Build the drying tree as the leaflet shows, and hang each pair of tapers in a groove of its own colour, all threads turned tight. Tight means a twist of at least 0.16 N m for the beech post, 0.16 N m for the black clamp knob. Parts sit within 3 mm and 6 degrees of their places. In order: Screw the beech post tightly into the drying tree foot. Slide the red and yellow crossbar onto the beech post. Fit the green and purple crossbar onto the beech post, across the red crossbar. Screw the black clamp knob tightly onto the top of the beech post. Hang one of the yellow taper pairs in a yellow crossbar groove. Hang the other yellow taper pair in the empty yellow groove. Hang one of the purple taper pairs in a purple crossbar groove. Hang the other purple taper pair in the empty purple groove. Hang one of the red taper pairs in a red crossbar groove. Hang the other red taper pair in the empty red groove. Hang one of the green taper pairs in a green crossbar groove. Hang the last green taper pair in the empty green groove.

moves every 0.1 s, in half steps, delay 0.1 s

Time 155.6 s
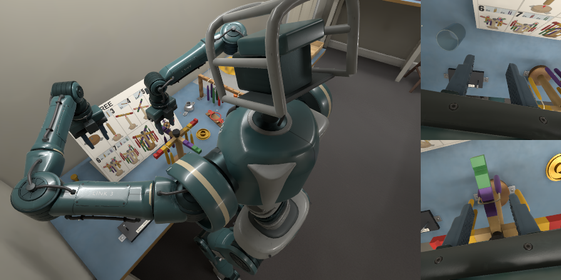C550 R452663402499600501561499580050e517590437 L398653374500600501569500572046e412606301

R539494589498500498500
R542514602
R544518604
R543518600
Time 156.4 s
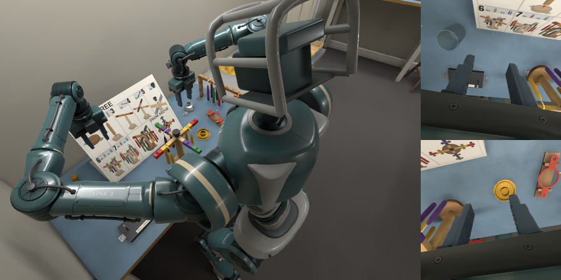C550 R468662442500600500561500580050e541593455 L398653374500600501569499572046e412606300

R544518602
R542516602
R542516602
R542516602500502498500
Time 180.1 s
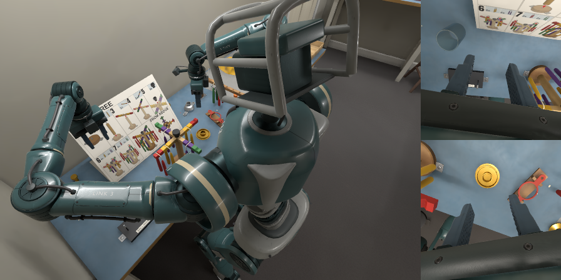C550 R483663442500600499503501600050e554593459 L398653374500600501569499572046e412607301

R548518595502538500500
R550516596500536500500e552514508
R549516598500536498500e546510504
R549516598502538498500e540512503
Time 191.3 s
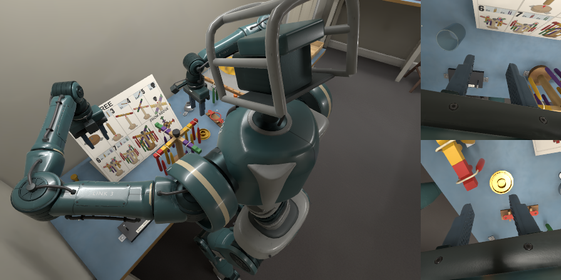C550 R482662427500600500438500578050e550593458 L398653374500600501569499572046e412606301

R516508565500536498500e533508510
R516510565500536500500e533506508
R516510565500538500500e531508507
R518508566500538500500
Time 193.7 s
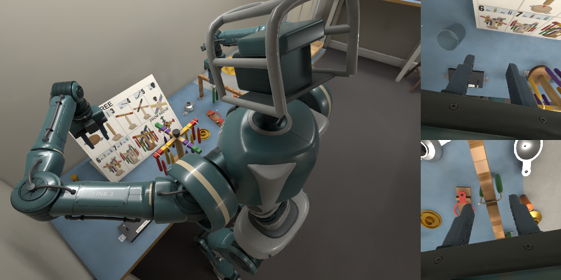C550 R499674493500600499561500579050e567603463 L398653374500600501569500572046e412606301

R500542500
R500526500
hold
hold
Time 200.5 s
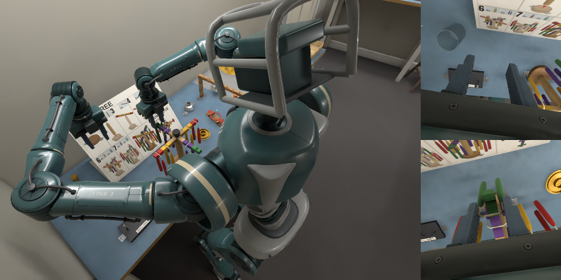C550 R442666408501600501561499579033e511594432 L398653374500600500569500572046e412607301

R498526500
R498514500
hold
hold
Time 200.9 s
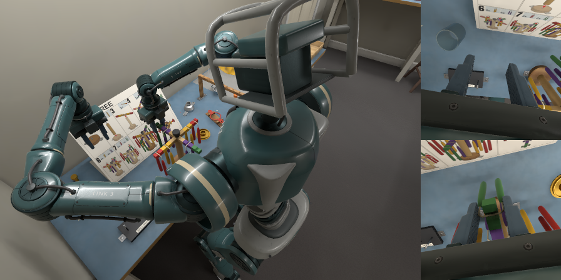C550 R442672408501600501561499579033e510597433 L398653374500600500569500572046e412607301

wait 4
R500502500500498500517
hold
hold
hold
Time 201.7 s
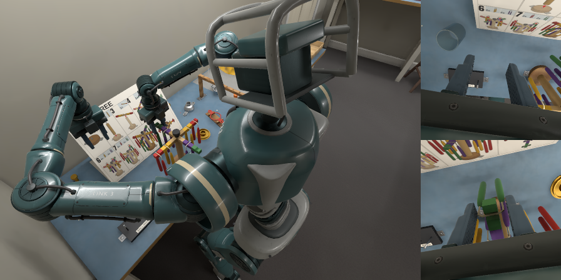C550 R442673408501600501560499580046e510597433 L398653374500600500569500572046e412607301

hold
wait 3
R500496500
R500476500
R505454503
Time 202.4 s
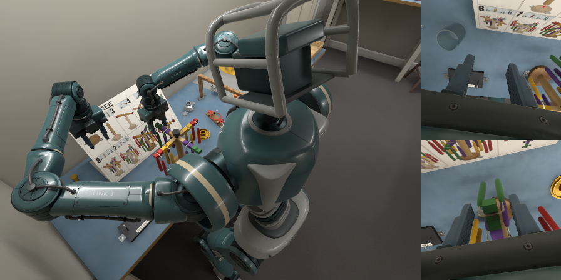C550 R442672408500600501560499580050e510597433 L398653374500600500569500572046e412607301

R531452517
R560464534
R581480547
R590494554498502500500
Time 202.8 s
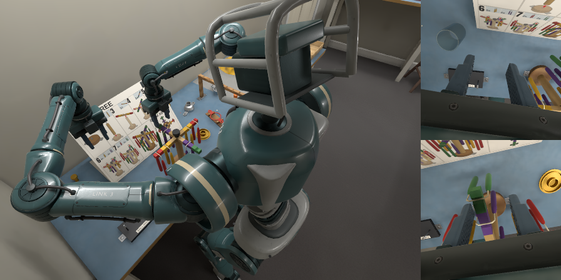C550 R448663412500600501560499580050e517591437 L398653374500600501569499572046e412607301

R594502554e586480555
R596504555
R594504554
R594506554
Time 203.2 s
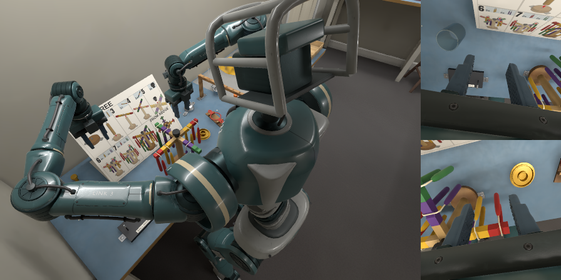C550 R468663424500600501561500579050e536586450 L398653374500600501569499572046e412606301

R594510556
R594510554498500500500
R594512554e602510519
R594512554
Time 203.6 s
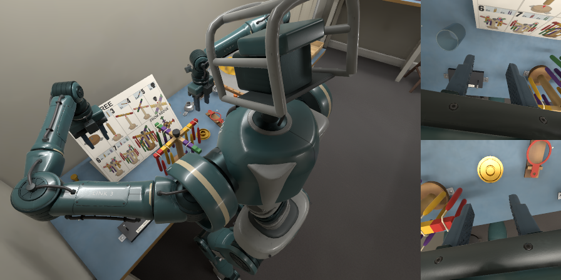C550 R489665436500600500561500579050e558588457 L398653374500600501569499572046e412606301

R592512554e608536512
R592512556e611550507
R594514556e610554496
R594512554e606562487
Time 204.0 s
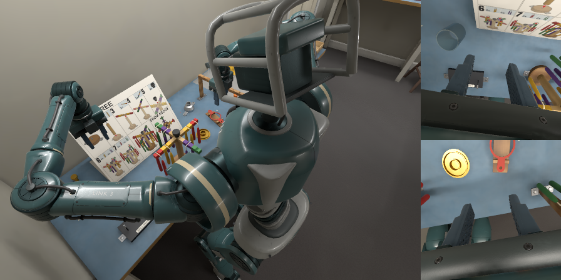C550 R509667448500600499561501579050e582595460 L398653374500600501569499572046e412606300

R594512554
R590512554
R574510544
R554508533
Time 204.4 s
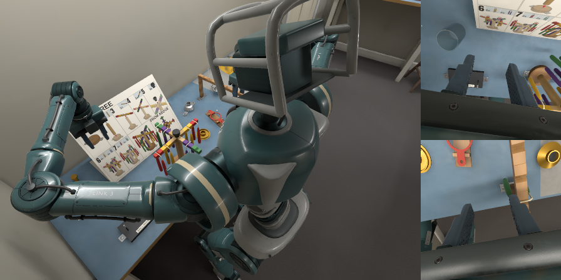C550 R529670460499600499561501579050e605607455 L398653374500600501569499572046e412606301

R529504519
hold
hold
hold
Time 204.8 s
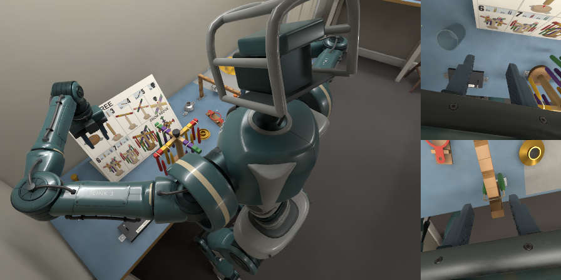C550 R537671464500600499561501579050e611611451 L398653374500600500569500572046e412606301

R503520505
R506540508500500498500
R505550505
R502544502
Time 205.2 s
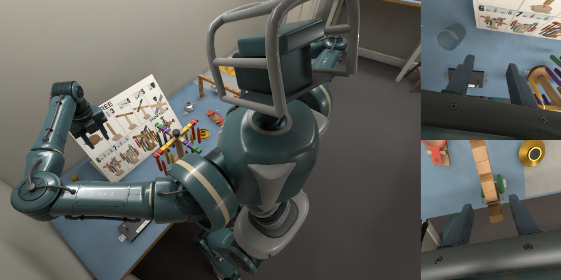C550 R537675465501600500561500579050e611612451 L398653374500600500569500572046e412606301

R500528500
hold
hold
R500498500500500500497
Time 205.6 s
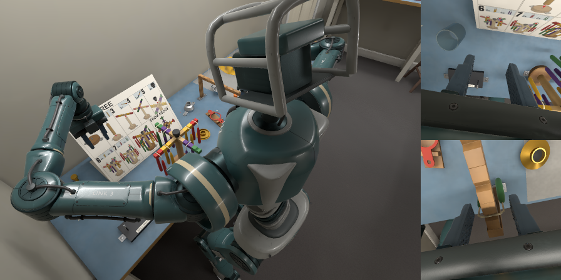C550 R537681465501600500561500579050e610613452 L398653374500600500569500572046e412606301

hold
R500500500
R500500500500500500497
hold
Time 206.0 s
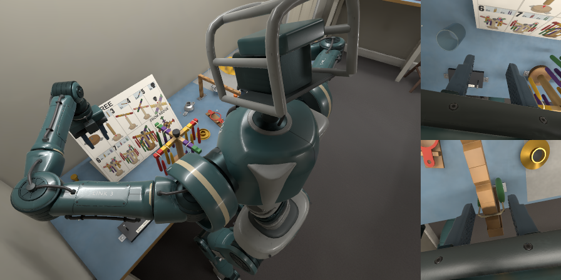C550 R537681465501600500561500579044e610613452 L398653374500600500569500572046e412606301

R500500500500500500497
hold
R500500500500500500497
hold
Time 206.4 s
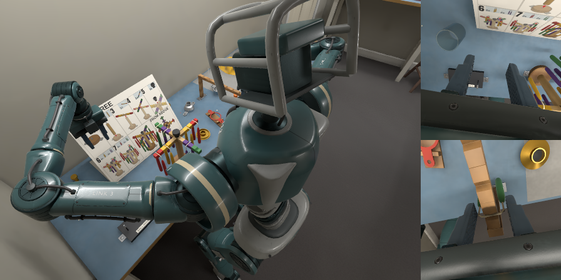C550 R537681465501600500561500579038e610613452 L398653374500600500569500572046e412606301

R500500500500500500497
hold
R500500500500500500497
hold
R500500500500500500497
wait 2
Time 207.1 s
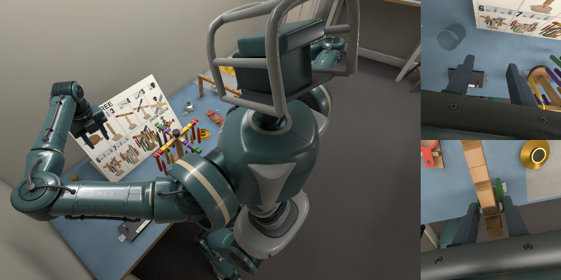C550 R537681465501600500561500579033e610613452 L398653374500600500569500572046e412606301

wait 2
R500476500
R500452500
R500434500
R500428502
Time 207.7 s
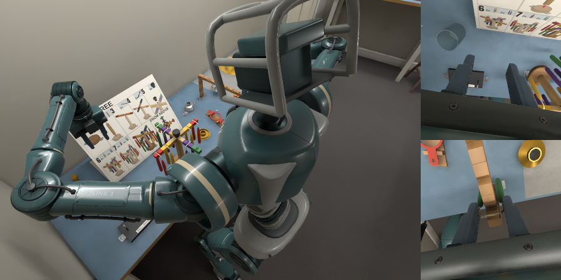C550 R537674465501600500561500579033e611612452 L398653374500600500569500572046e412606301

R498424502
R498424500
R498424500
R498424500
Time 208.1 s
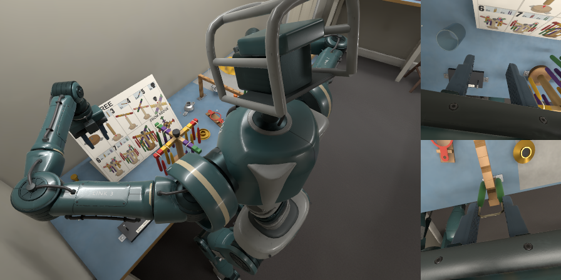C550 R537658465501600500561500579033e611610451 L398653374500600500569500572046e412606301

R494428492
R486438478
R468460450
R452482421e464462512
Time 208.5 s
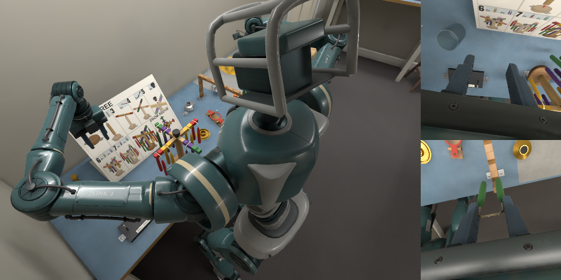C550 R535643462501600500561500579033e608606452 L398653374500600500569500572046e412606301

R443490407e452452514
R442490405e443454516
R444492405e436450512
R444494405498500502500
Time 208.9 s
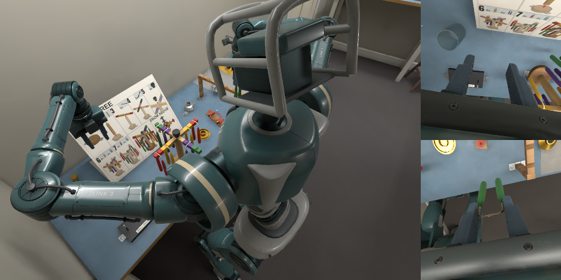C550 R523641442501600500561499579033e598597455 L398653374500600500569500572046e412606301

R442492405
R442492405
R442492405e406446489
R442492405e403446478
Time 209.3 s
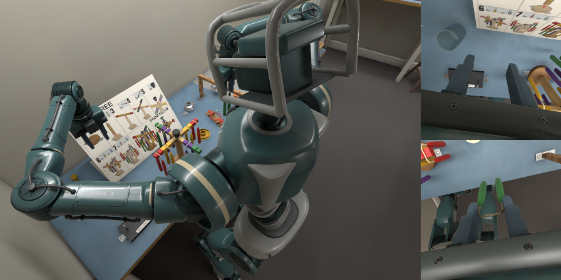C550 R511639422501600500561499579033e580585456 L398653374500600500569500572046e412606301

R442490405e400450471
R439490406e399456465
R439490406
R442490405
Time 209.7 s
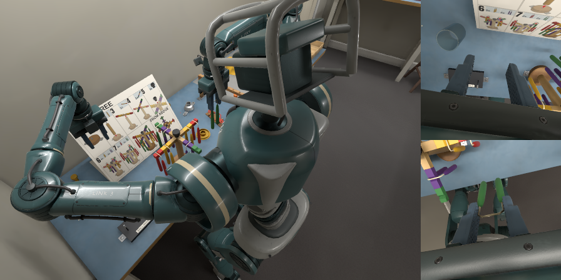C550 R499637401501600500561499579033e559574450 L398652374500600500569500572046e412606301

R441492407
R444494411
R453496426
R466498443
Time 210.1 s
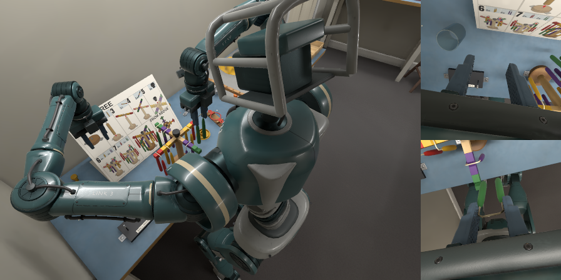C550 R487636382501600500561499579033e538568438 L398653374500600500569500572046e412606301

R480498469
hold
hold
hold
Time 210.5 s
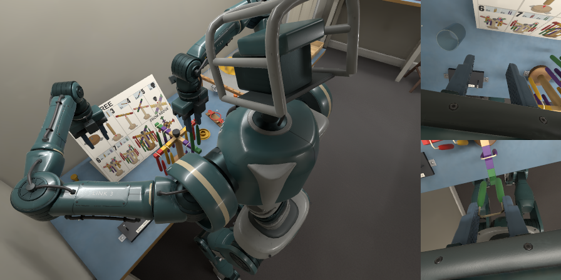C550 R483636376501600500561500579033e532567433 L398653374500600500569500572046e412606301

hold
hold
R502510502
R505518505
R503518505
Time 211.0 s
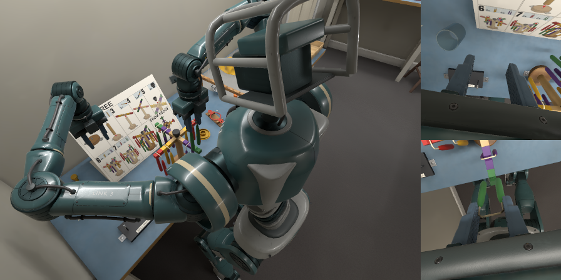C550 R483636376501600500561500579033e532568433 L398653374500600500569500572046e412606301

R502516502
R500516500
R500516500
R500524500e495500495
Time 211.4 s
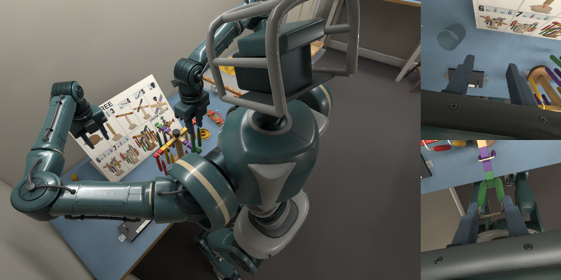C550 R484640377501600500561500579033e531569434 L398653374500600500569500572046e412606301

R502536500
R502556500
R500576500
R500588500
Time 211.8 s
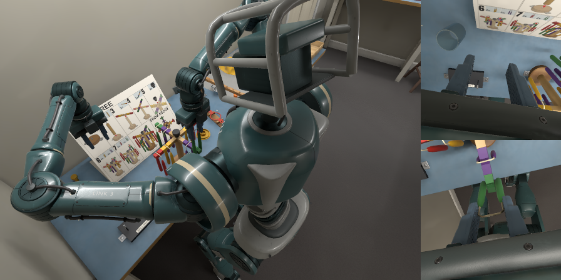C550 R484648377501600500561500579033e529570434 L398653374500600500569500572046e412606301

R502586498500498500500
R502574498
R500558500
R500542500
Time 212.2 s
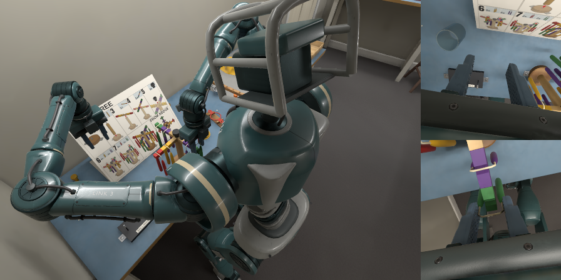C550 R484666377501600500560500580033e522577433 L398653374500600500569500572046e412606301

R498528500
R498514500
hold
hold
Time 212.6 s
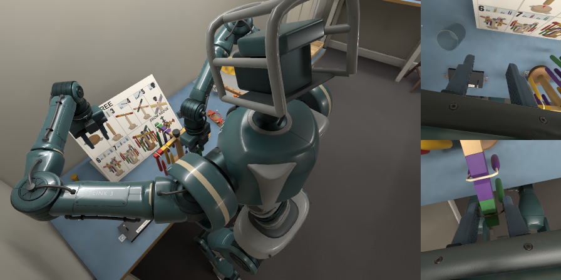C550 R484673377501600500560500580033e519580432 L398653374500600500569500572046e412606301

R502502500500500500517
hold
hold
hold
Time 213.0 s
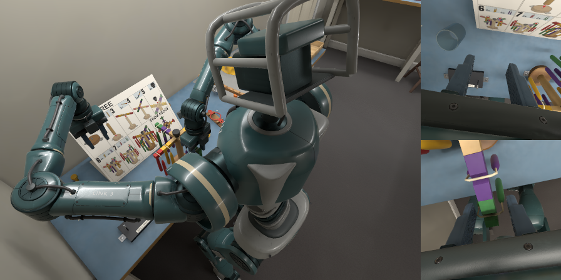C550 R484673377501600500560500580048e519580432 L398653374500600500569500572046e412606301

hold
hold
R500500500
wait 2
R500474500
R501450504
R511446533
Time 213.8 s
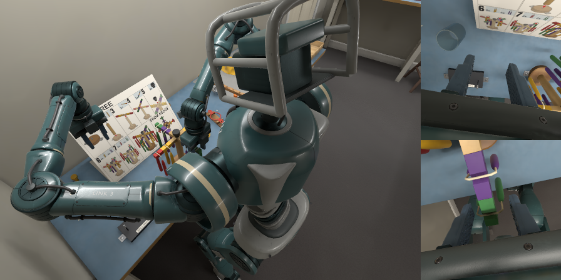C550 R484671377501600500560500580050e520579433 L398653374500600500569500572046e412606301

R524454565
R535466588
R539476599
R540482602
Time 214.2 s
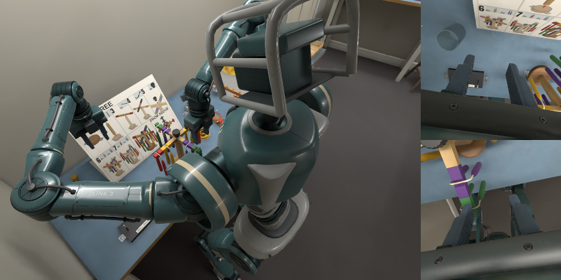C550 R488661389500600500560500580050e534576442 L398653374500600501569499572046e412606301

R540484602e600510546
R540484602
R540482602502500500500
R540482602
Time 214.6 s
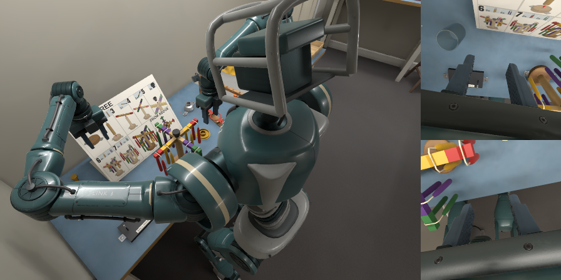C550 R497657411500600499560500580050e556579453 L398653374500600501569499572046e412606301

R537484597
R531488581
R523490561
R511494533
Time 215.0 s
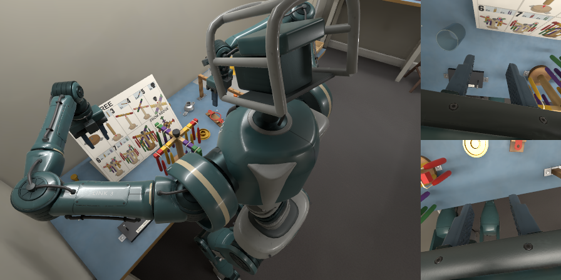C550 R505653432500600499560501580050e576585457 L398653374500600500569500572046e412606301

hold
hold
hold
L518502502500486500504
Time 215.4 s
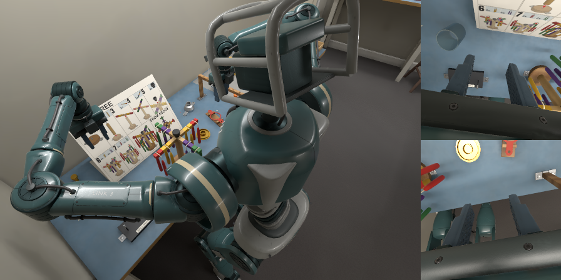C550 R507653436500600500560500580050e579586457 L398653374500600500569499572046e412606301

L536504506498470500500
L546504506498464500500
L548504507500464500500
L548504507500462500500
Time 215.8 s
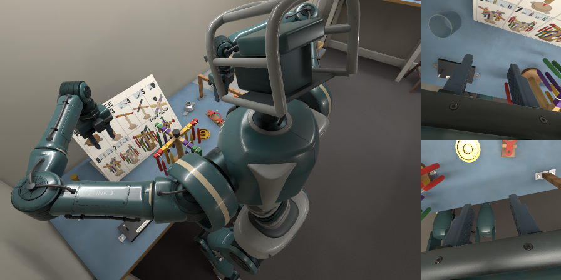C550 R507653436500600500560500580050e579586457 L405653375500600500556500583050e412606301

L548504507500462500500
L548506507500462500500
L548506507500462500500
L548504507500462500500
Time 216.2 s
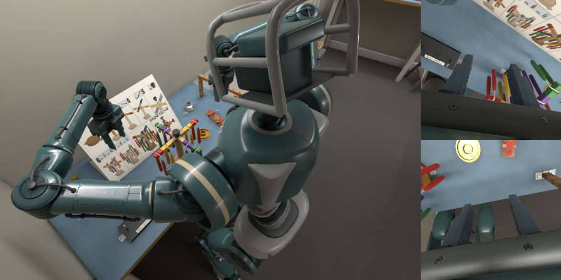C550 R507653436500600500560500580050e578586457 L415654376500600500530500595050e412606302

L548504507500462500500
L548504507500462500500
L548506507500462500500
L545504508500462498500
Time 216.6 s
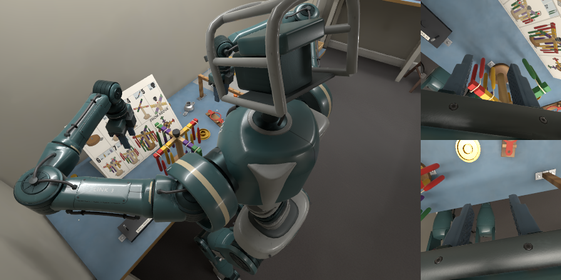C550 R507653436500600500560500580050e578586457 L426655378500600500502500600050e412606304

L546504506500462498500
L548506507500462500500e503486521
Re501494496 L548506507500462500500e503486523
L548504507500462500500
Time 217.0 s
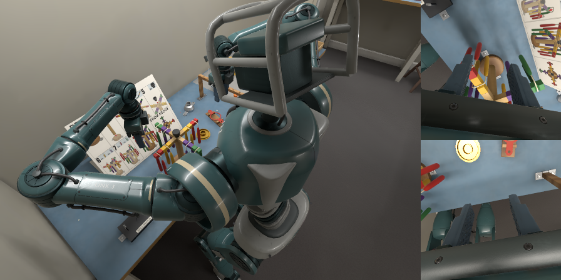C550 R507653436500600500560500580050e578586457 L436656379500600500474500597050e412604308

L548504507500462498500
L547504509500462500500
L545506508500462500500
L539512507500462500500
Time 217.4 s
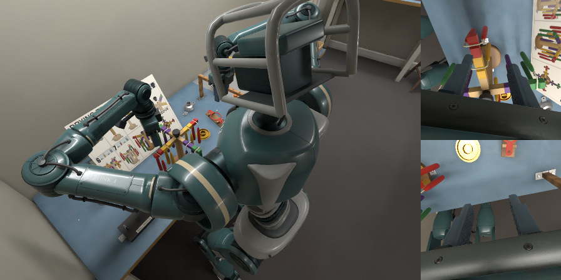C550 R507653436500600500560500580050e578585457 L446657380500600500448500585050e413603314

L532518503500462498500
L520526503500464498500
L510532500500468500500
L504522501500480500500
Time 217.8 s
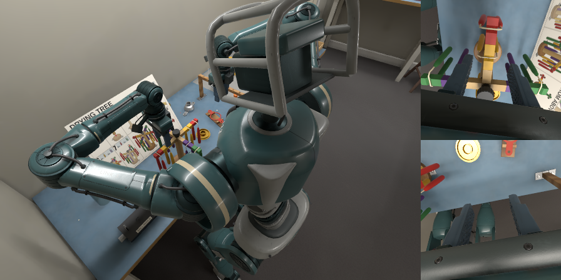C550 R507653436500600500560500580050e578585457 L453661381500600500426500567050e413603318

hold
L500500500
hold
L500502500
L502520500
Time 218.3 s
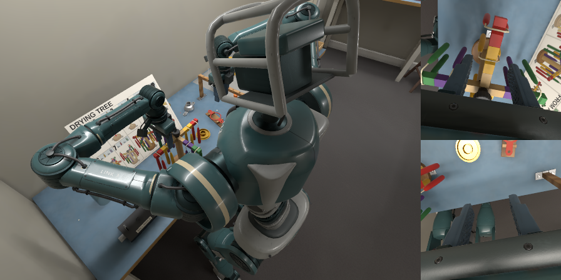C550 R507653436500600500560500580050e578585457 L454664381500600500420500561050e413605318

L502538500e499508504
L500546502e499514506
L500542502
L500526500
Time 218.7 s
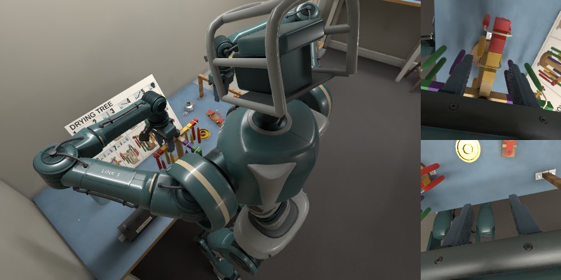C550 R507653436500600500560500580050e578585457 L454670382500600500421500561050e413607319

hold
hold
L500500500500500500497
hold
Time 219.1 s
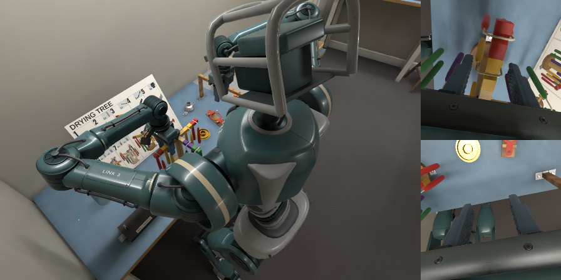C550 R507653436500600500560500580050e578585457 L454674382501600500421500561050e413609320

L500500500500500500497
hold
L500500500500500500497
hold
